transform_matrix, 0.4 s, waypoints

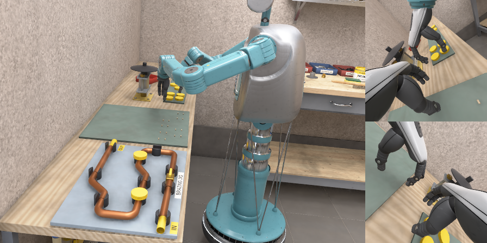R 488 -61 90, 0 0 -100, 100 10 0, 62, tips 16 8 125, 24 85 126, 7 85 125. L 510 59 90, 0 0 -100, -46 89 0, 61, tips 15 -9 125, 24 -85 126, 7 -85 126. Base. Camera 88 1706 634, 17 -91 -37, -97 -22 8
right matrix: -0.095 0.995 -0.001 0.488 0.995 0.095 -0.003 -0.061 -0.002 -0.001 -1.000 0.090; gripper: 0.062; thumb: 0.016 0.008 0.125; index: 0.024 0.085 0.126; middle: 0.007 0.085 0.125
left matrix: -0.886 -0.463 -0.001 0.510 -0.463 0.886 0.000 0.059 0.001 0.000 -1.000 0.090; gripper: 0.061; thumb: 0.015 -0.009 0.125; index: 0.024 -0.085 0.126; middle: 0.007 -0.085 0.126
base: 0.000 0.000 0.000

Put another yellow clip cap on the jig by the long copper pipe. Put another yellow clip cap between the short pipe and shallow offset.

right matrix: -0.095 0.995 -0.001 0.488 0.995 0.095 -0.004 -0.061 -0.004 -0.001 -1.000 0.090; thumb: 0.016 0.009 0.125; index: 0.024 0.085 0.125
left matrix: -0.886 -0.463 -0.001 0.509 -0.463 0.886 0.000 0.059 0.000 0.001 -1.000 0.090; index: 0.024 -0.086 0.125; middle: 0.006 -0.085 0.126
base: -0.012 -0.092 -0.100
